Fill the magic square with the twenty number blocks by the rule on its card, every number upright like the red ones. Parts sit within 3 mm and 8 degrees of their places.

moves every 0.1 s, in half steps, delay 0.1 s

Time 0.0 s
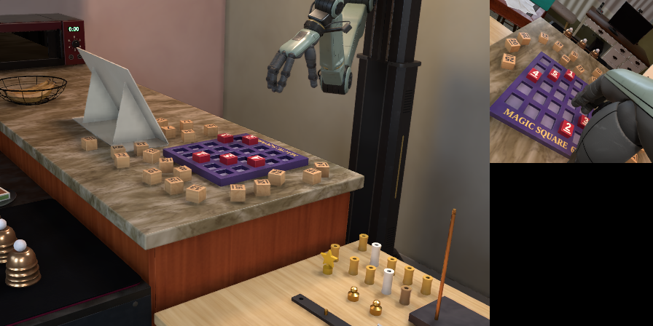C519 R541594697500600500417500445115t519487648i527625649m505626650r484626645e583603768

hold
Rm500498500
Ri497500500m500477498r500488501
Ri495500500m501448482r500451492
Ri493500499m502435455r502429465
Rm502452449r503439437
Rm502478463r503470444
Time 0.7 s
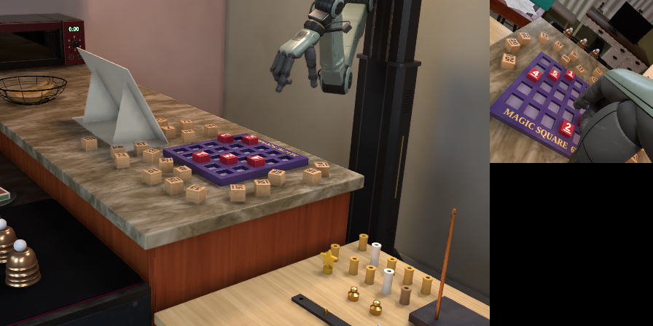C519 R541594697500600500417500445084t519487648i521622650m507558610r485554612e583603768

Rm501495485r501494468
Rm501498492
Ri499500500m500500494
R491500507500498502500t500503501i500497500
R478502519499494504500t500507501i500494500
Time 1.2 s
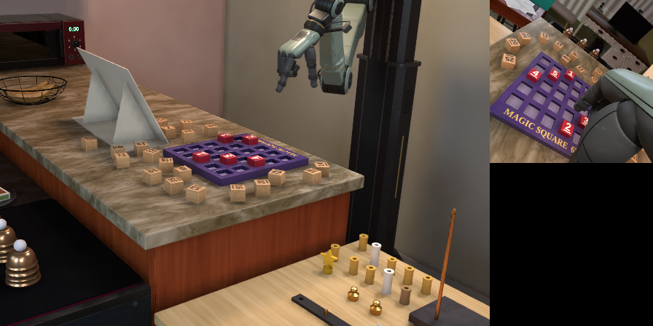C519 R541594697500600500417500444080t520487647i520620650m508552591r486549580e583603768

R457506538501486504500t500510501i500491500
R429510558507478505500t500511501i500491500
R413512571509474509500t500511500i500490500
R408514578509472509500t500511500i500489500
R410512581509472509500t500510500i500489500
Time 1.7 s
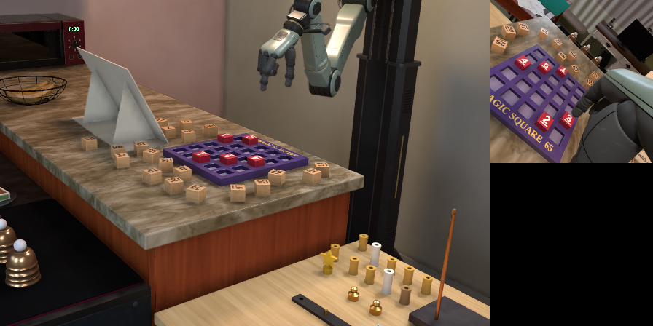C519 R521597713492600505430498428055t520504649i520604650m508553590r486548580e571609779

R413512585507472509500t500510500i500489500
R413512587508472511500t500510500i500496500
R416512589506472511500t500509500i500496500
R418514590506472511500t500502500i500494500m500500499r500500499
R420514594504472512500t501512499i502482498m500500497r500500497
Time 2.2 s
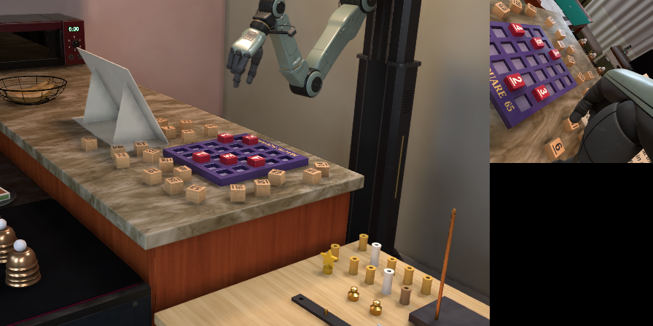C519 R497601737480598507453497412037t520517649i520594650m508553590r486549580e557613796

R425512597504470514500t500500499i500499500m500499500r500500499
R427512599504470514500t500503500i500501500m500500501
R429512601502472512500t499497500i498509500r500500502
R432514603502472512500i499504500r500500501
R434516604502472512500
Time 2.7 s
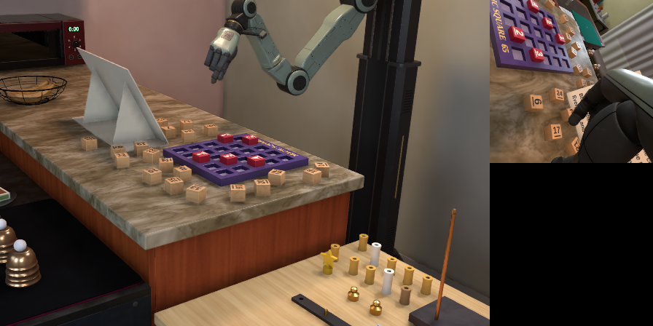C519 R476604764467594502480495402033t519520649i520592650m508553590r486548580e548615816

R436514606502472512500
R440514605500474512500
R444512603500474512500
R453510585499478510500
R468506557499486506500
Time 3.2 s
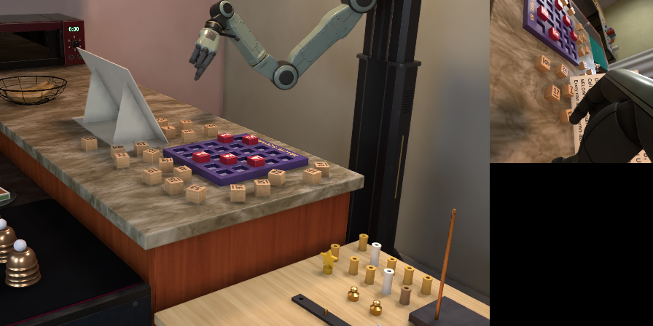C519 R460607791458590492505493400034t519519649i519593650m508553590r486548580e541613834

R484504529501494504500
hold
R500500500
R500500500500500500500
R500500500
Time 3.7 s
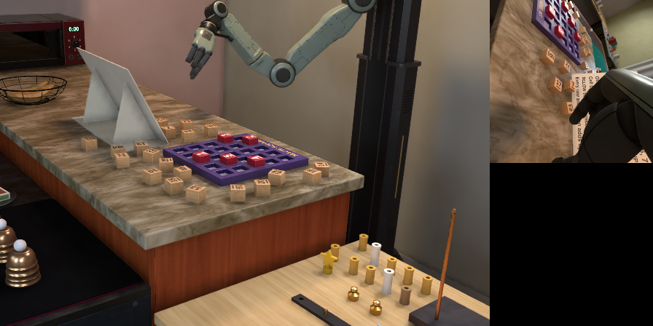C519 R458608795456589491508494401034t519519649i519593650m508553590r486548580e540613836

hold
R502496500
R502484500e500484500
R500468500e500466500
R500456500e498456500
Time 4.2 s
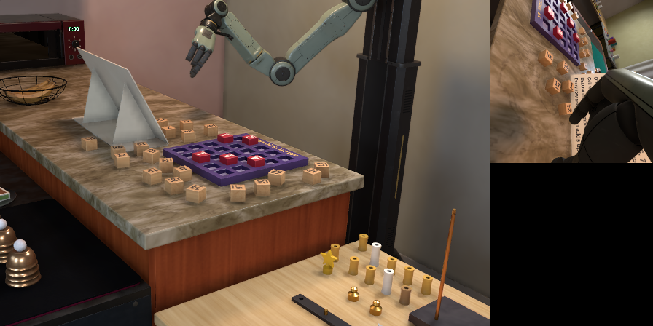C519 R458605795456589490508493401034t519519649i519593650m508553590r486548580e540611836

R500448500e494454499
R500450500e496456499
R500458500e500458500
R500462500e502460500
R500458500e500458500
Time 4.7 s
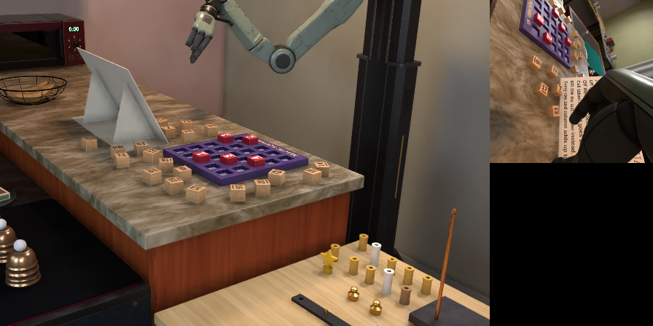C519 R457591795456589490508493401034t519519649i519593650m508553590r486548580e539597836

R500458500e500458500
R500458500e500458500
R502462500e502460500
R502470500e506464499
R500484500e506476499
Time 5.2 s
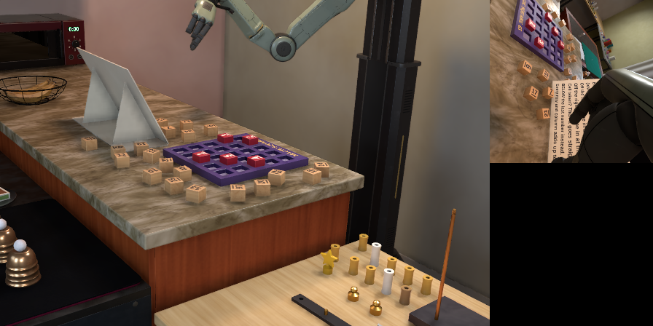C519 R458581795456589490508493401034t519519649i519593650m508553590r486548580e539588836

hold
hold
hold
hold
hold
B500500502
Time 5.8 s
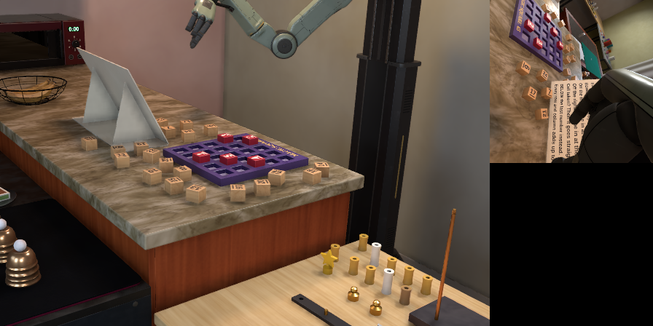C519 R458580795456589490508493401034t519519649i519593650m508553590r486548580e540585836

B500500507
B500500514
B500500522
R501498496 B500500529
B500500535
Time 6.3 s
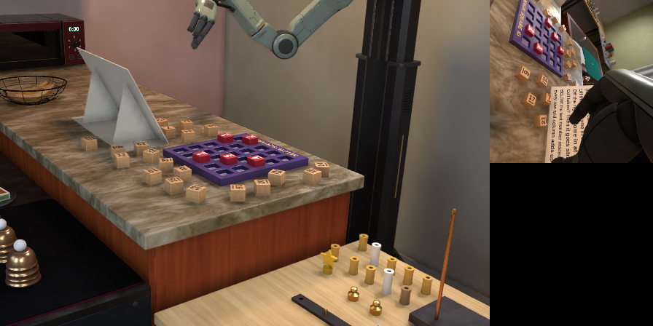C519 R460580789457589489512493401034t519519649i519593650m508553590r486548580e541585833

B500500541
B500500547
B500500552
R502500498 B500500556
B500500559
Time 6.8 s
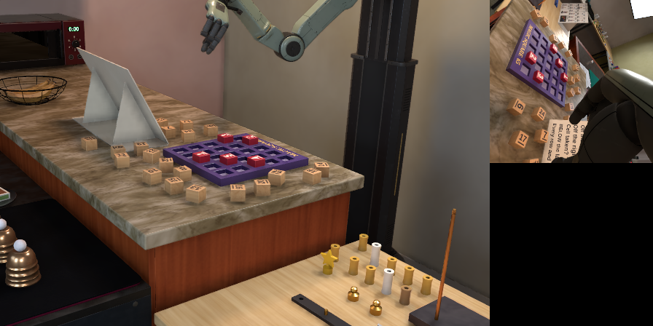C519 R473580762459589482528493404034t519519649i519593650m508553590r486548580e545585819

B500500563
B500500565
B500500567
B500500567
B500500568
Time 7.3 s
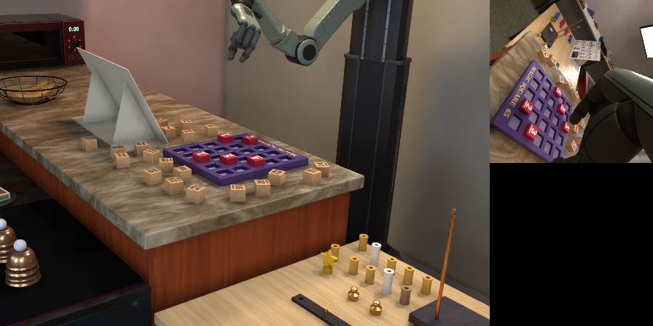C519 R503580724465589472552493415034t519519649i519593650m508553590r486548580e559585797

B500500567
B500500565
B500500563
B500500560
B500500557
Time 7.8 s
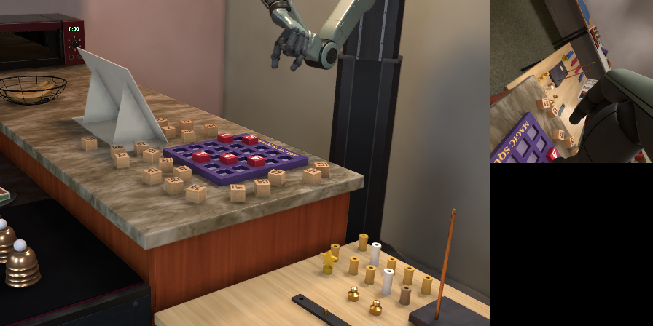C519 R539580697473589464572494431034t519519649i519593650m508553590r486548580e575585782

B500500553
B500500548
B500500542
B500500536
B500500530
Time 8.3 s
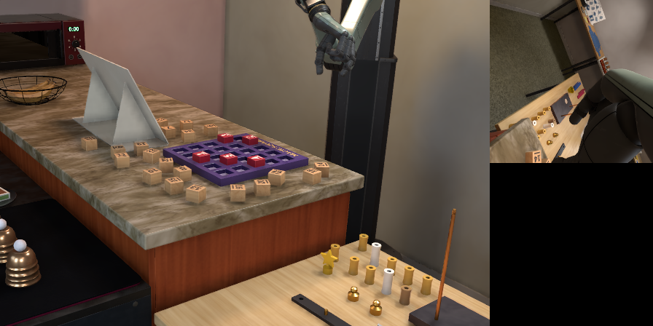C519 R569580684480589460583494445034t519519649i519593650m508553590r486548580e588585774

R498500500 B500500523
B500500516
R496500503 B500500509
hold
hold
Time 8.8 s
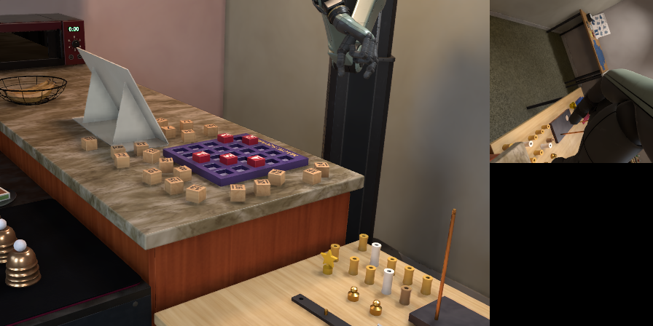C519 R580580681483589459587494451034t519519649i519593650m508553590r486548580e592585772

hold
hold
hold
B503500500
B510500500
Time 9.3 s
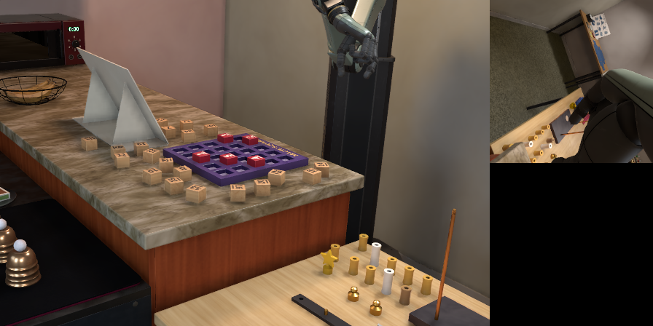C519 R580580681483589458587493451034t519519649i519593650m508553590r486548580e592585772

B518500499
B526500498
B534500498
B541500498
B547500497
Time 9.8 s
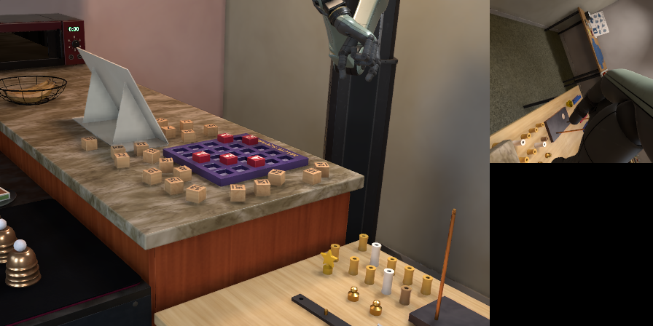C519 R579580665483589458587493451034t519519649i519593650m508553590r486548580e592585756

B552500497
B556500496
B559500496
B561500496
B562500496
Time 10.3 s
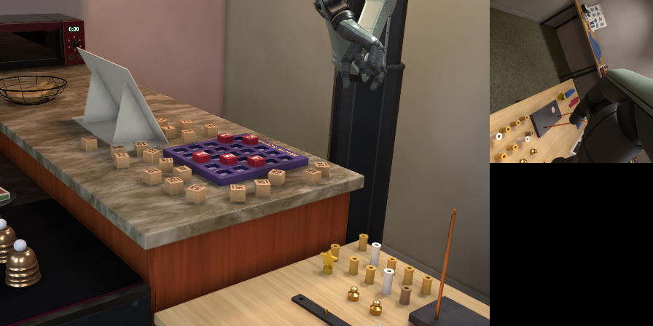C519 R576580635483589459586493449034t519519649i519593650m508553590r486548580e590585726

B561500496
B560500496
B558500497
B554500497
B549500497
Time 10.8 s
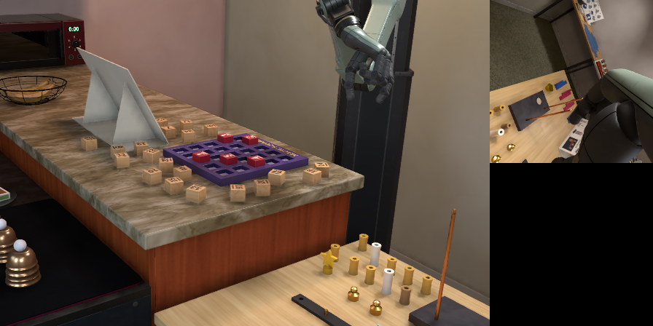C519 R573580603482590459585493448034t519519649i519593650m508553590r486548580e588585694

B544500497
B538500497
B531500498
B523500499
B515500499
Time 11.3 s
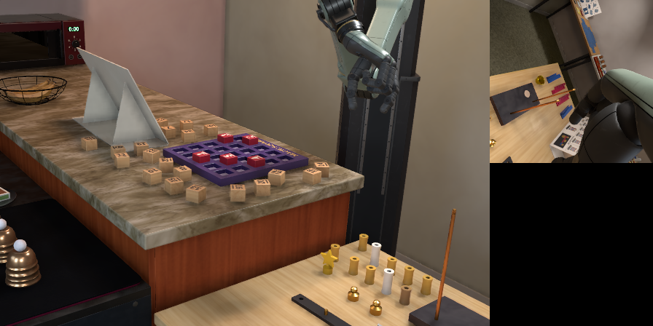C519 R571580583482590459585494448034t519519649i519593650m508553590r486548580e586585675

B507500500
hold
hold
hold
hold
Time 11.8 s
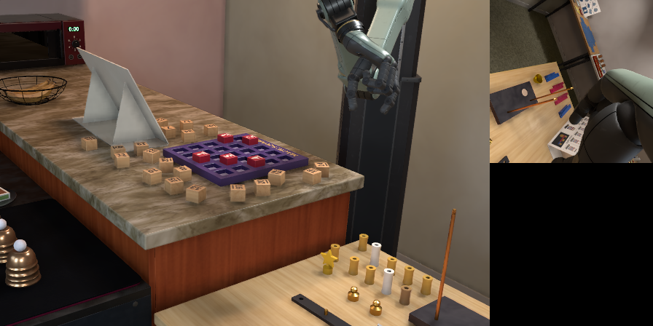C519 R571580583482589459585493448034t519519649i519593650m508553590r486548580e586585673

hold
hold
hold
hold
B500500497
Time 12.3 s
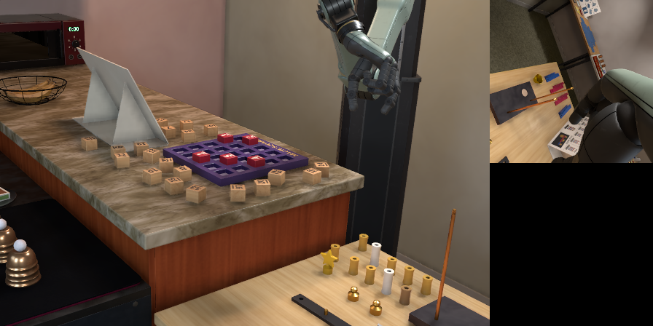C519 R571580582482589459585493448034t519519649i519593650m508553590r486548580e586585673

B500500491
B500500482
B500500474
R496500503 B500500467
B500500461
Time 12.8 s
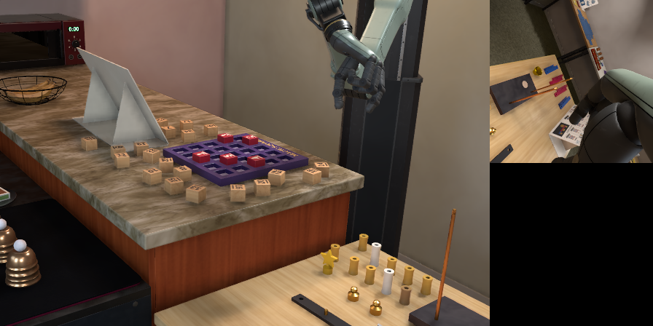C519 R558580587479589461581494441034t519519649i519593650m508553590r486548580e580585676

B500500455
B500500449
B500500444
R498498502 B500500440
B500500437
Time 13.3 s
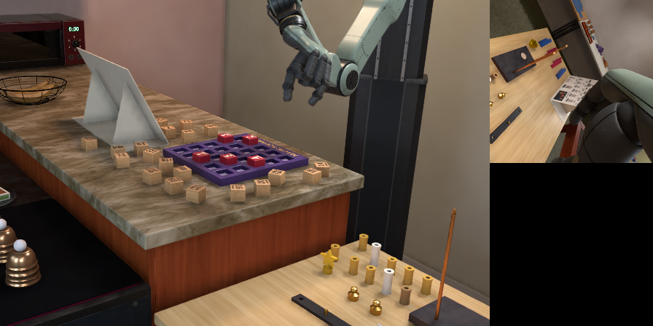C519 R530580601472589465569493428034t519519649i519593650m508553590r486548580e569585684

B500500435
R500500500 B500500434
B500500434
B500500434
B500500435
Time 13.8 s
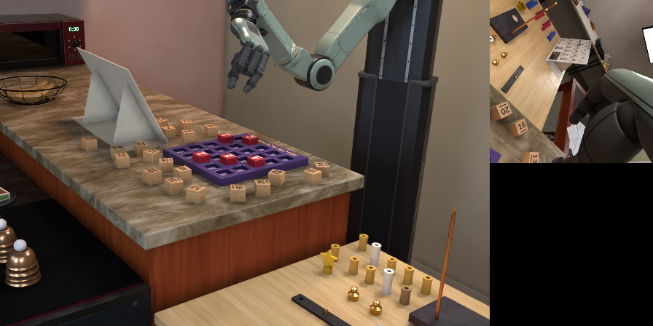C519 R492580633464589474547493412034t519519649i519593650m508553590r486548580e551585703

B500500437
B500500440
B500500444
B500500450
R502500498 B500500456
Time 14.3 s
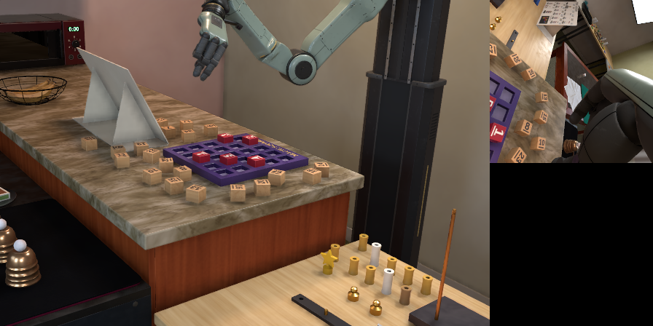C519 R468580665459589482527493404034t519519649i519593650m508553590r486548580e542585721

B500500461
B500500468
B500500475
R502500498 B500500483
B500500491
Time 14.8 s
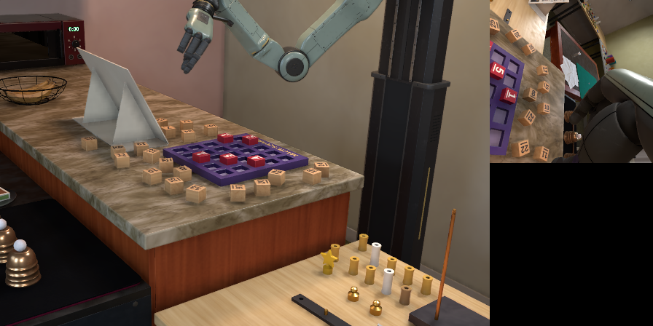C519 R459580683457589487516493401034t519519649i519593650m508553590r486548580e539585730

hold
hold
hold
hold
R500500500
hold
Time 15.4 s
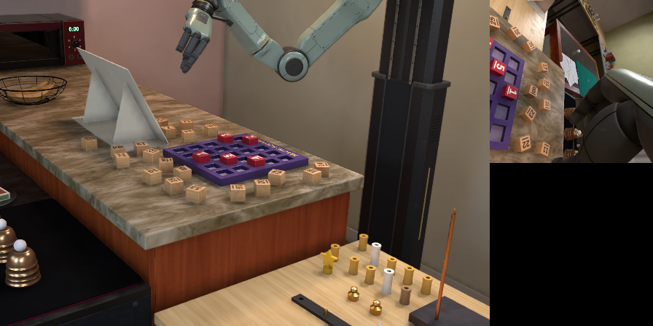C519 R459580683457589487515493401034t519519649i519593650m508553590r486548580e539585730

hold
B502500500
B509500500
B516500500
B514500500
hold
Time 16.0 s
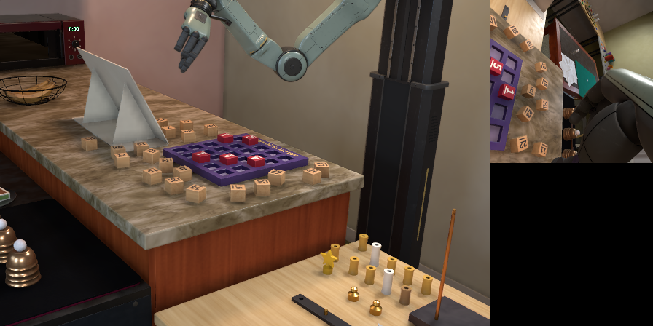C519 R456580681457589487515493401034t519519649i519593650m508553590r486548580e535585727

hold
hold
hold
hold
hold
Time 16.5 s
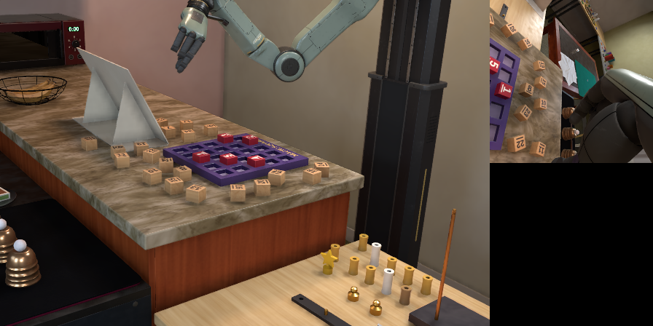C519 R456579681457589487515493401034t519519649i519593650m508553590r486548580e535585727

hold
hold
hold
R506510511501508496500t500504500i500497500
R509528523501518492500t500505500i500495500
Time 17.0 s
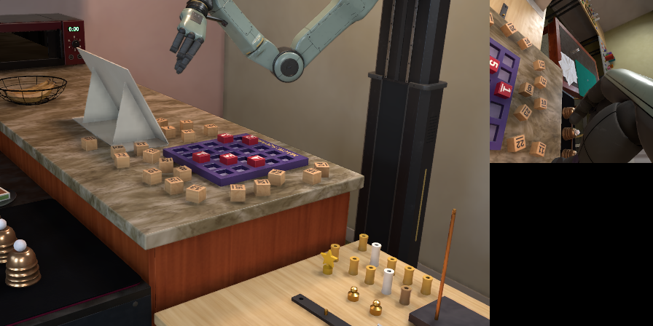C519 R456580681457590488514493401034t519519649i519593650m508553590r486548580e535585727

R518550542502534486500t500505500i500495500
R527566563501546480500t501507499i501493499m500500499r500500499
R533576574501554476500t500499500i500499500m500499500r501500500
R532580580498556474500t500502500i500496500m500499500
R531582578494558475500t500509499i501490499m500500497r500500497
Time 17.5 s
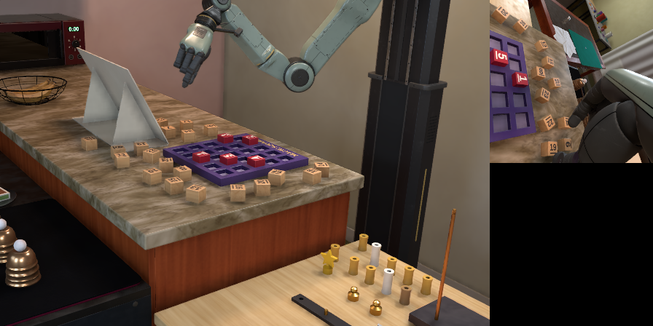C519 R462597696472596502474495403025t520526648i520587650m508552589r487548579e550597733

R529584579492558475500t500500501i500501500m500501500r499500500
R532584580491558477500m500501501
R532580582487558478500t500494501r500500502
R532578580485556480500t500497500i499502500
R529574575486552484500
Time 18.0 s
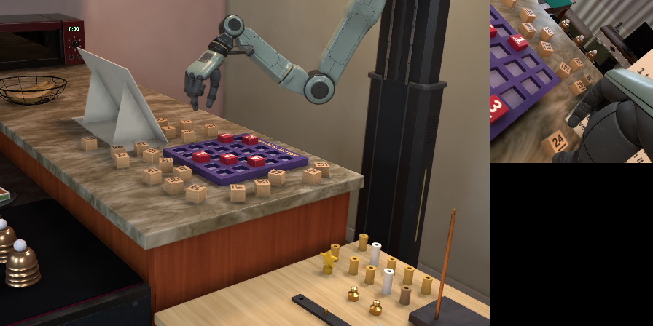C519 R472620719497600500426498432025t520525649i520587650m508553589r486548579e569607740

R522556555488538490500
R515536534493524493500
R506516515
hold
R500500500502500500500
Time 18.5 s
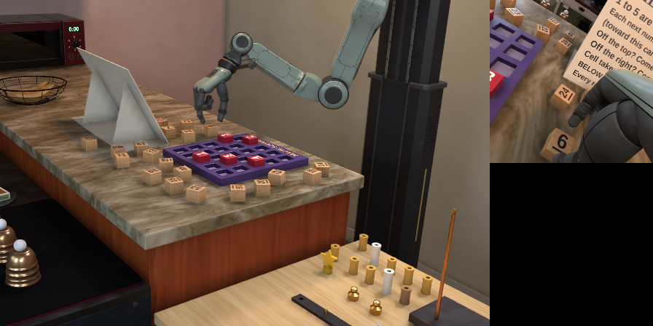C519 R476631729504600492412500453026t520525649i520587650m508553589r487549580e576609742

hold
R500502500t500503500i500499500
R498518498t500506500i500496500
R497532496t500506500
R498528498t500505500i500496500
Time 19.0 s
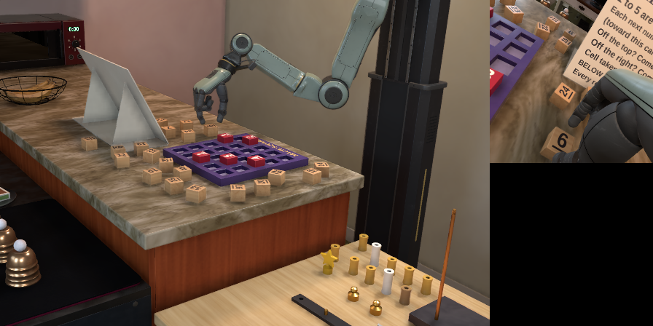C519 R476634729504600492412500453022t520528649i520585650m508553589r487549580e577609742

R498512500t500505500i501496500
Rt500499500i501496500
Rt500503499i500497499
Rt500506498i500494499m500500496r500500497
Ri500496499r500500496
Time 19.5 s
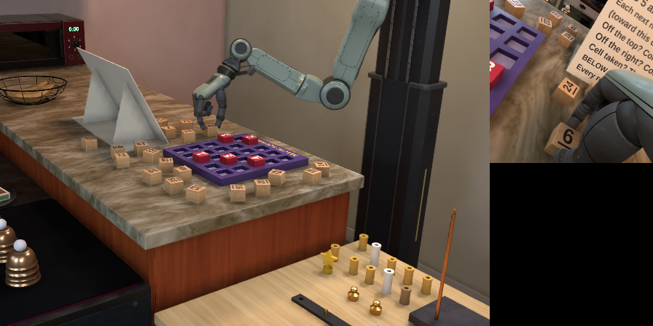C519 R476636729504600492412500453018t520530649i520583650m508553589r487549580e578609741

R502494500t500507499i500495499
R502486500m500500496r500500497
R500472500m500500496r500500497
R498464500i501494499r500500497
R500474500m500500496r500501497
